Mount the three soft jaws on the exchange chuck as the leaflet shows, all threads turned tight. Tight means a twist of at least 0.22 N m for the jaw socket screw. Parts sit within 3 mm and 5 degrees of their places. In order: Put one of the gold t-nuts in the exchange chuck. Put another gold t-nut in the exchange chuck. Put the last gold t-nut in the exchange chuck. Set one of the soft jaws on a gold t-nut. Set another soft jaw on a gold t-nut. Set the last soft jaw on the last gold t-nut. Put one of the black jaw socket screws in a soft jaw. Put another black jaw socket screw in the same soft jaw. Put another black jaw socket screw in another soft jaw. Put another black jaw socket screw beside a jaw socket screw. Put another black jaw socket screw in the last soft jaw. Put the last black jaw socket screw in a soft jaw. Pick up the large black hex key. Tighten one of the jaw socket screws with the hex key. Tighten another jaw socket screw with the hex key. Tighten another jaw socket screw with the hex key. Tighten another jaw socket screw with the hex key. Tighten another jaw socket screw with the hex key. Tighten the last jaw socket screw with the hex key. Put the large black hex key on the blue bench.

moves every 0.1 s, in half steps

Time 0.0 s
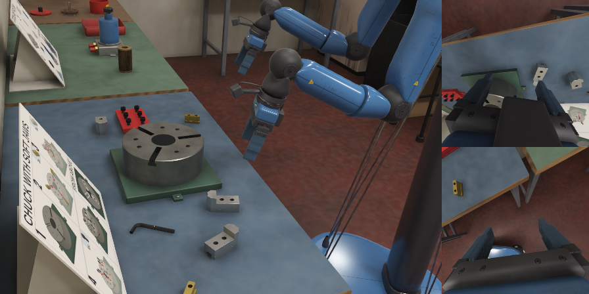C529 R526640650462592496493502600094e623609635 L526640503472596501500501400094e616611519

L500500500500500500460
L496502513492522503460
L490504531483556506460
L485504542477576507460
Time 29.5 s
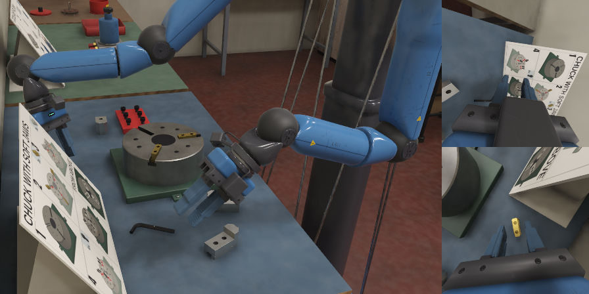C529 R413653497537591480453500412040e466586532 L492630417431565467438424481029e601612471

hold
hold
L500500500
hold
hold
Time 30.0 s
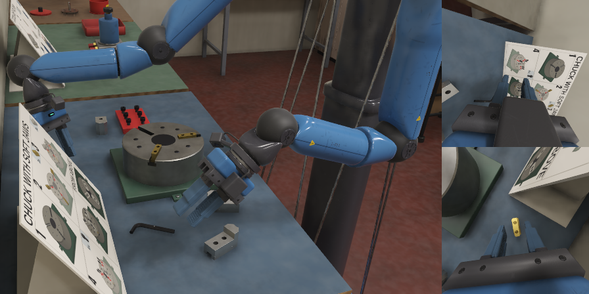C529 R412653497537591480453500412040e466586532 L491630417431565467438424481029e601612471

hold
R506526499
R512550499500498498500
R512552497
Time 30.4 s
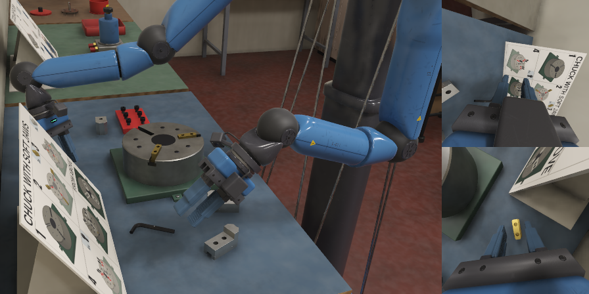C529 R414659497538590480453500412040e466586532 L492630417431565467438424481029e601612471

R508540497
R506522499
R502506500
hold
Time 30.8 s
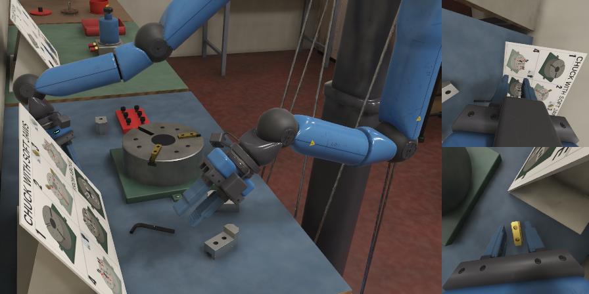C529 R415664497538590480454500411040e464584531 L491630417431565467438424481029e601612471

hold
R500500500500500500460
hold
hold
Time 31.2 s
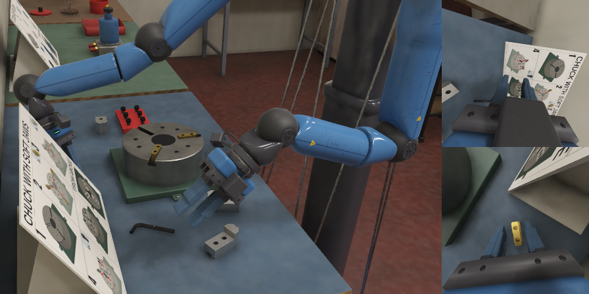C529 R415664497538590480454500411036e464584531 L491630417431565467438424481029e601612471

R500498500
hold
hold
R500494500
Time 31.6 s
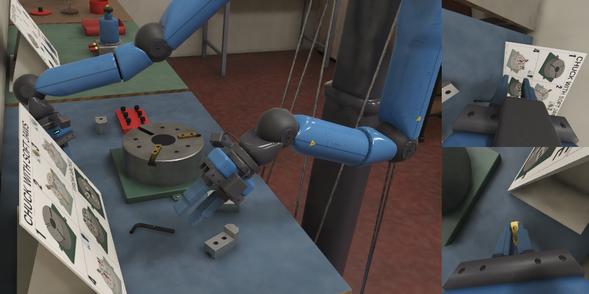C529 R415664497538590480454500411014e464584531 L491630417431565467438424481029e601612471

R500472500
R500452502499496504500
R509448511494476515500
R518454518491454523500
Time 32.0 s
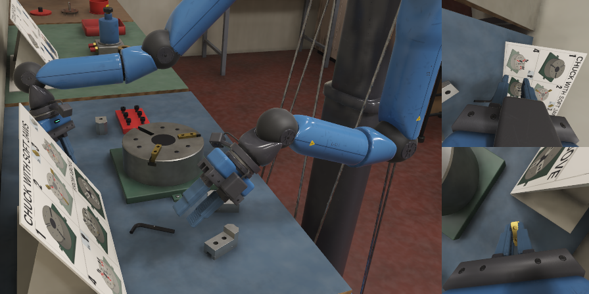C529 R415656498534592481461496408014e471590533 L491630417431565467437424481029e601612471

R523464523490438531500
R525472527490428535500
R528478531494422537500
R528478531498418536500
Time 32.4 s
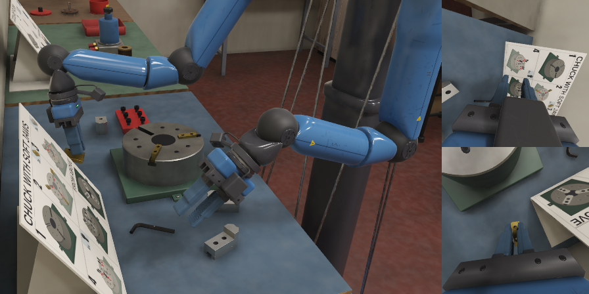C529 R420650503519597487507486401014e486601536 L491630417431565467438424481029e601612471

R526478529504418534500
R526478529508418531500
R526476531512418529500
R526476531516418528500
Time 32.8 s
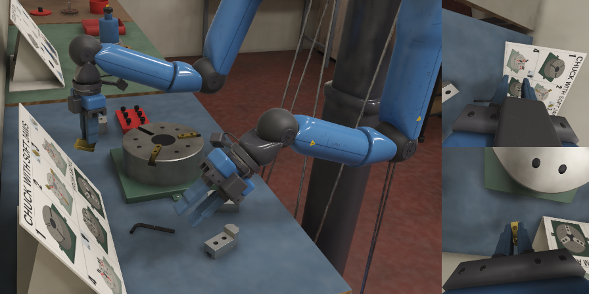C529 R426644510496600498572501431014e500608540 L491630417431565467438424481029e601612471

R526476529520418528500
R526476529525418525500
R528476531531420522500
R530476533535420520500
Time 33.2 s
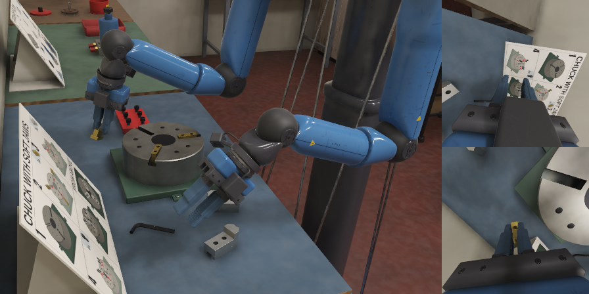C529 R432639517475597507596526488014e515611545 L491630417431565467438424481029e601612471

R534476532538420515500
R538478534542422511500
R551486538544426501500
R567494540545432490500
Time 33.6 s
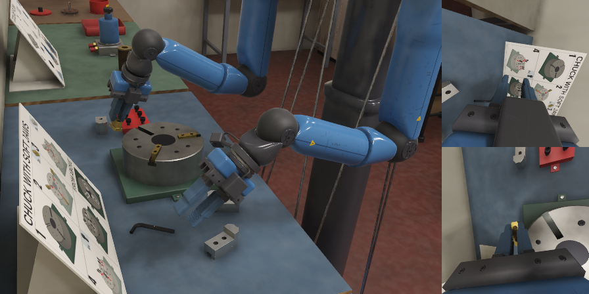C529 R440635524461591515584529545014e529612551 L491630417431565467438424481029e601612471

R567502536538448485500
R556508527526468483500
R540508517514482484500
R523506509507492489500
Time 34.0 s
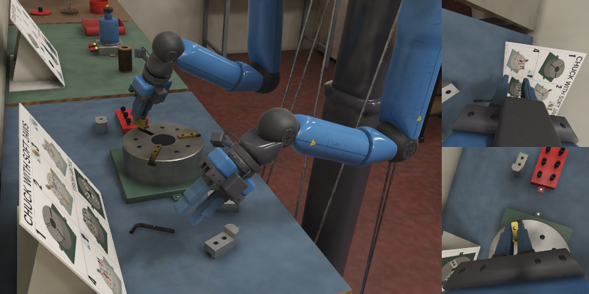C529 R454636531465590525564504577014e537612557 L492630417431565467438424482029e601612471

R511504505505496493500
R504500501
hold
R502498500
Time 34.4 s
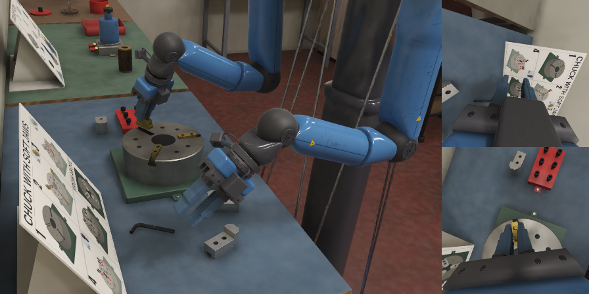C529 R455636532467591526563500578014e537612557 L491630417431565467438424481029e601612471

hold
hold
hold
R478502519
R454504538500500498500
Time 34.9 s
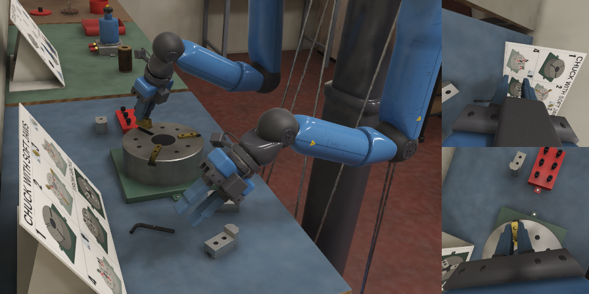C529 R453636533467591526563500578014e537612556 L492630417431565467438424481029e601612471

R441506547
R441512546
R465528528
R491540507
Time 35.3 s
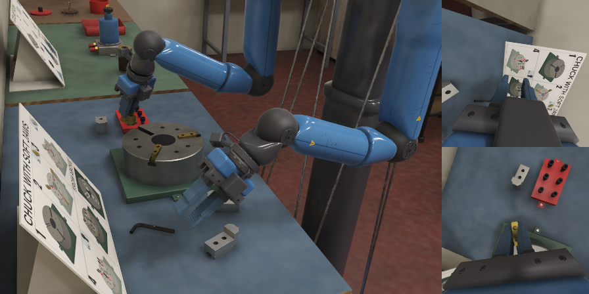C529 R443639542468591526563500578014e532612552 L491630417431565467438424481029e601612471

R502528500
R504508498
R507498495498500500500
R513498490
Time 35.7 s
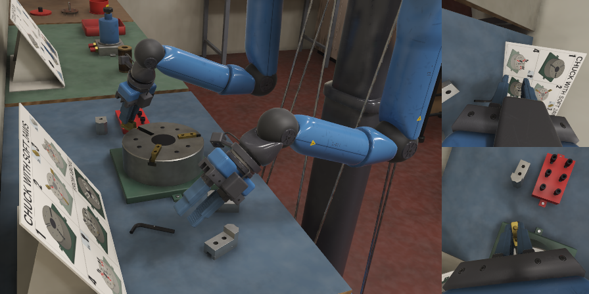C529 R443644542468591526563500578014e534612553 L492630417431565467438424481029e601612471

R518500486
R524500481
R535498474
R542498467
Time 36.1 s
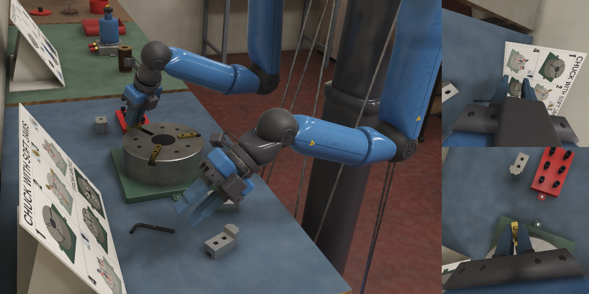C529 R448644537468591526563500578014e537612555 L491630417431565467437424482029e601612471

R542498467
R535498474
R526498481
R517498488
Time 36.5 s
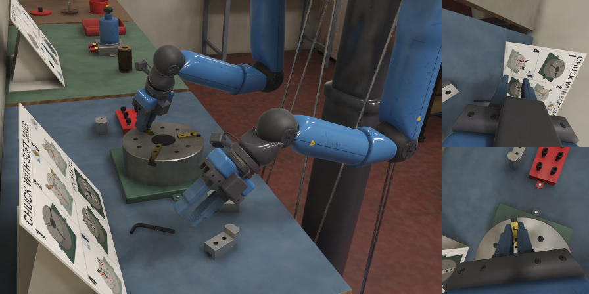C529 R456644531467591526563500578014e540611559 L491630417431565467438424481029e601612471

R511498493
hold
hold
hold
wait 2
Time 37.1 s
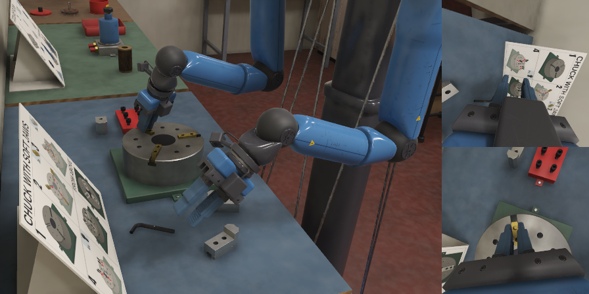C529 R457644530467591526563500578014e540611559 L491630417431565467437424482029e601612471

hold
R504500498500500498540
R504500498500500498540
R504498498500500498540
R504498498500500498540
R504498498500500498540
R502500500500500500536
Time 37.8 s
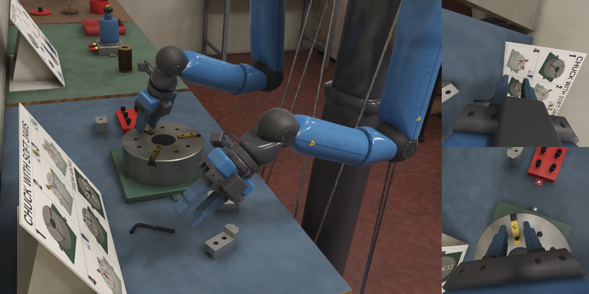C529 R457644530468591526563500578042e539611559 L492630417431565467438424481029e601612471

hold
hold
hold
hold
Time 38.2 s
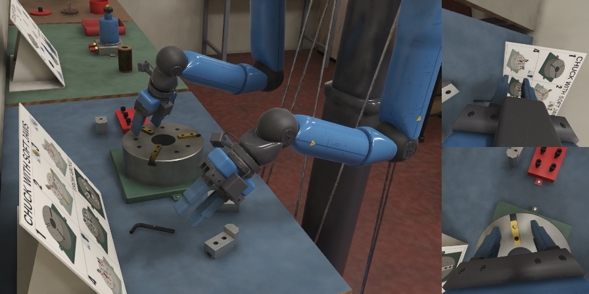C529 R457644530468591526563500578064e540611559 L491630417431565467438424482029e601612471

R502484498
R506458497
R488460516498508498500
R456492552496520497500
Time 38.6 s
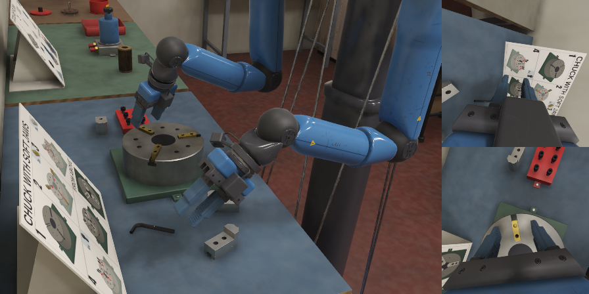C529 R457638531469591526564500577064e538611557 L492630417431565467438424481029e601612471

R431520577494530497500
R422532586494534497500
R418536589496536497500
R420536590498534498500
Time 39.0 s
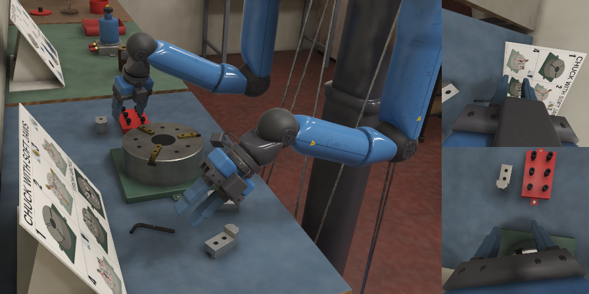C529 R440644549478594528581501558064e527612550 L491630417431565467438424481029e601612471

R420536590500534498500
R420536590500536498500
R426534584500534500500
R436530572500528500500
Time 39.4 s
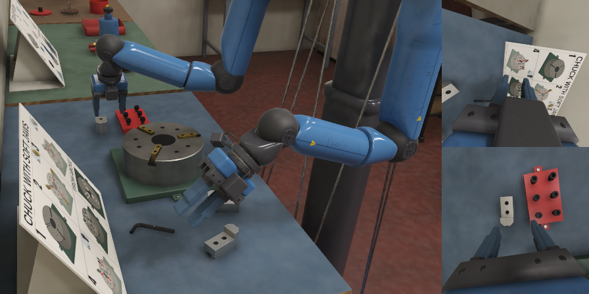C529 R423652569488594531594500535064e509610550 L491630417431565467438424481029e601612471

R454520550500520500500
R479508523
hold
R502498500
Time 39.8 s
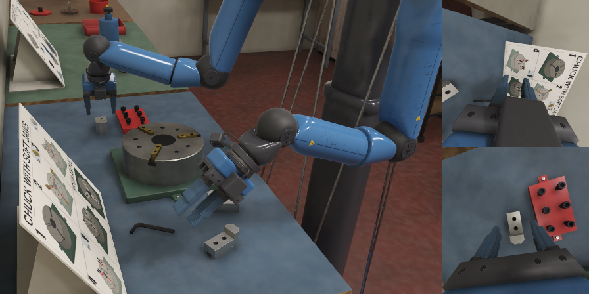C529 R417655575491594532596500527064e502609552 L491630417431565467437424482029e601612471

hold
hold
hold
hold
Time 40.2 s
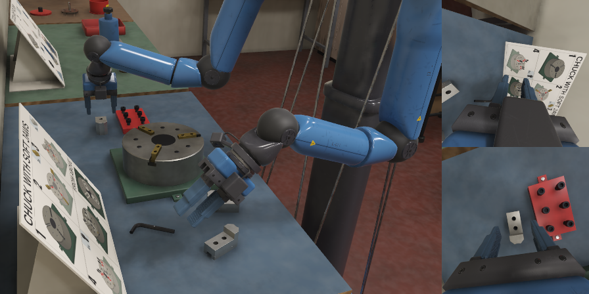C529 R417655575491594532596500527064e502609552 L491630417431565467438424481029e601612471

hold
hold
R497522504
R491544511502500500500
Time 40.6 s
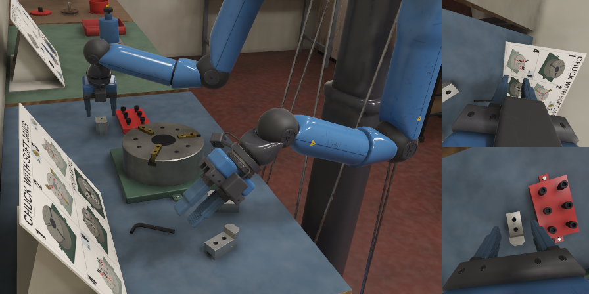C529 R417658576491594533596500527064e501609552 L492630417431565467438424481029e601612471

R493546511
R497538508
R499534506
R499530504
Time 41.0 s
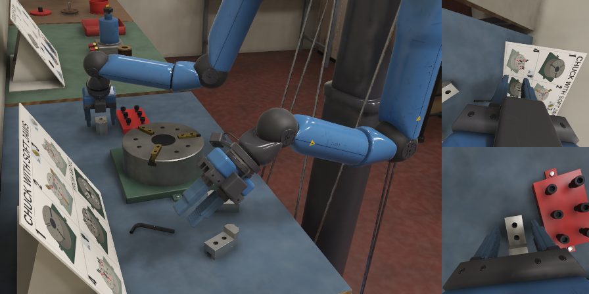C529 R416667578491594533596499527064e501608552 L491630417431565467438424482029e601612471

R498518502
hold
R500500500
hold
R500500500500500500460
R500498500500500500460
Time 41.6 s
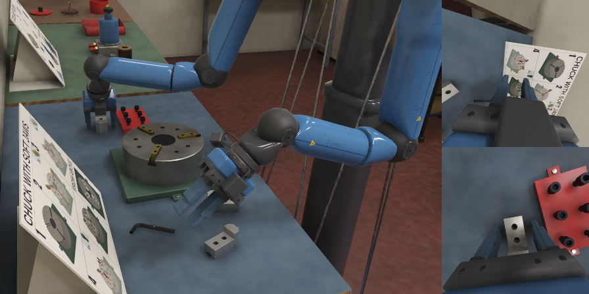C529 R416669578491594533596500527064e500608553 L491630417431565467438424481029e601612471

R500498500500500500460
hold
R500500500500500500460
R500500500500500500460
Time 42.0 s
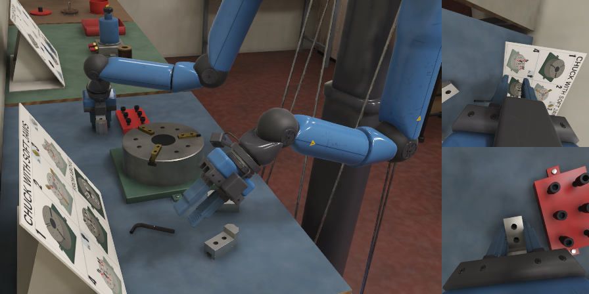C529 R416669578491594533596500527034e500608553 L491630417431565467438424481029e601612471

R500500500500500500490
R500500500500500500490
R500496500500500500490
R500474500
R499448494
R498434466498492500500
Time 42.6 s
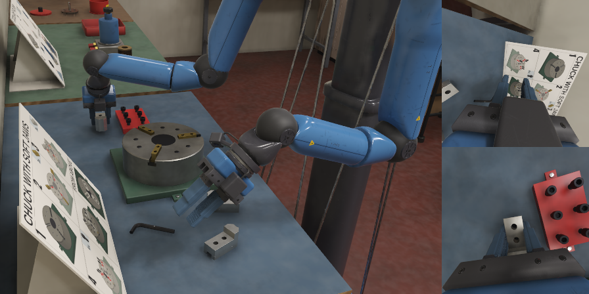C529 R415664578491594533596500527034e501608552 L491630417431565467437424482029e601612471

R496428434498484500500
R495434410500480500500
R493442394500476498500
R492446388498474498500
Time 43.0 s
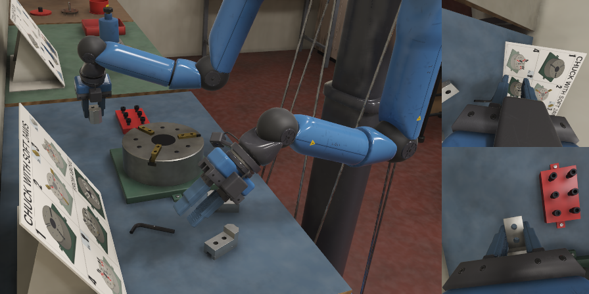C529 R414650559487594531591499541034e500608548 L491630417431565467438424481029e601612471

R490448388498474500500
R492446388498474500500
R493446390498476500500
R494452402498478500500
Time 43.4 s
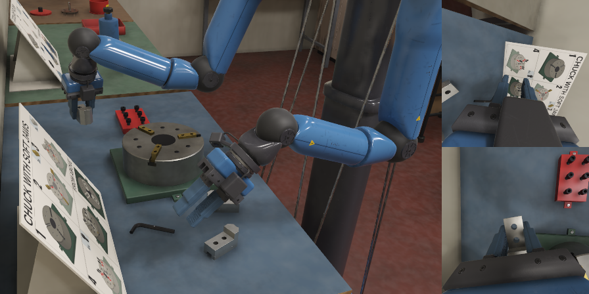C529 R412639535481594527582500558034e497607541 L491630417431565467437424482029e601612471

R494460420500480500500
R496476454
R500490486
hold
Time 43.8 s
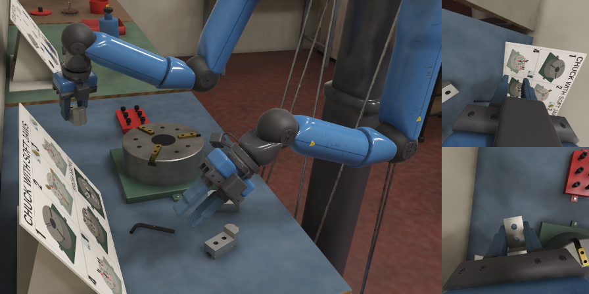C529 R412634524479594526576499565034e494605537 L491630417431565467437424481029e601612471

hold
hold
hold
hold
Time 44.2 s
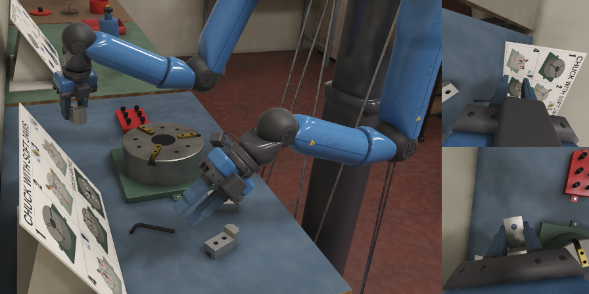C529 R412634524479594525576500565034e494605537 L491630417431565467438424482029e601612471

R502494500
R502494500
hold
hold
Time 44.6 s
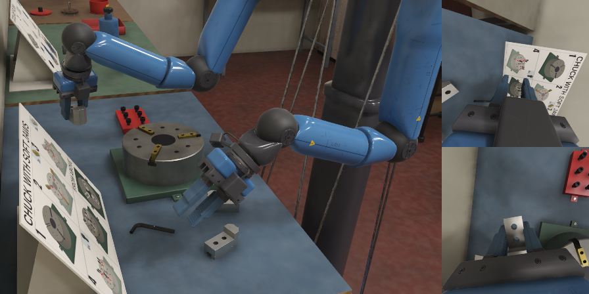C529 R412634524479594525576500565034e494605537 L491630417431565467437424481029e601612471

B497501500
B487502500
B474505500
B462507500
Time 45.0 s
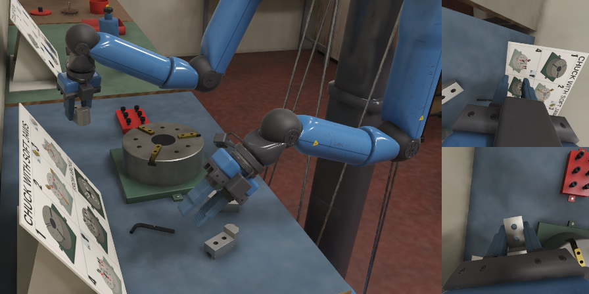C529 R415635526480594526576499565034e499605540 L495631419432565467437425481029e606612474

B452509500
B445510500
B441511500
B441511500
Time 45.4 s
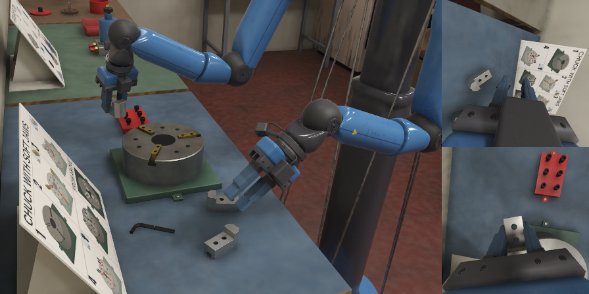C529 R438634540479594525576500565034e520605552 L517630432431565467438424482029e627612486

B445510500
B452509500
B461507500
B471505500
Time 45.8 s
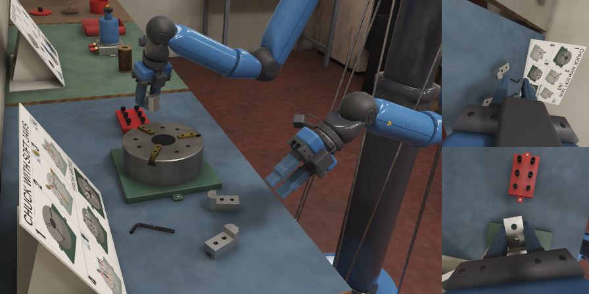C529 R457634551479594525576500565034e539605563 L537630444431564467438424482029e646612497

B485503500
hold
hold
hold
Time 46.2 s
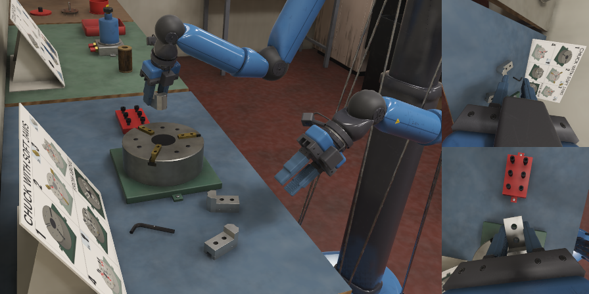C529 R460634552479594525576500565034e542605565 L540630445431565467438424482029e649612499

hold
hold
hold
R503496488500498500500
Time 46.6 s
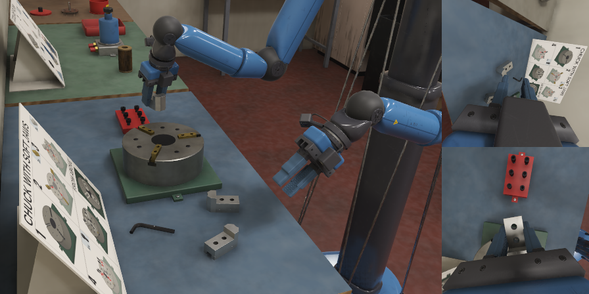C529 R460634552479594525576500565034e542605565 L540630445431565467438424482029e649612499

R497502472500494500500
R496504466500492500500
R498502466500492500500
R498500464500492500500
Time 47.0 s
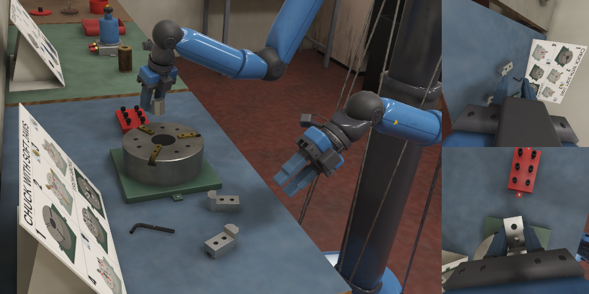C529 R459635546478594525573499568034e542605563 L539630445431565467437424481029e649612499

R499502460500490500500
R501502460500490502500
R499500460500490502500
R498500466500492500500
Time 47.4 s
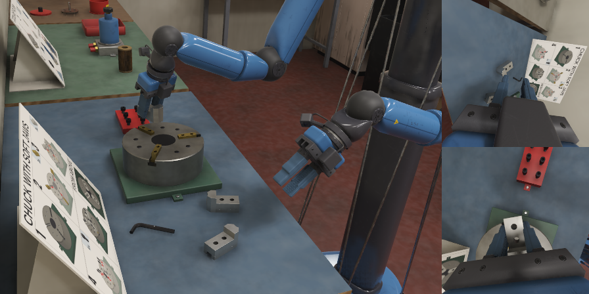C529 R459637538475594524568500573034e541603560 L539630445431565467438424482029e649612499

R499502472
R499500478498496500500
R500498482498494500500
R500496486500496500500
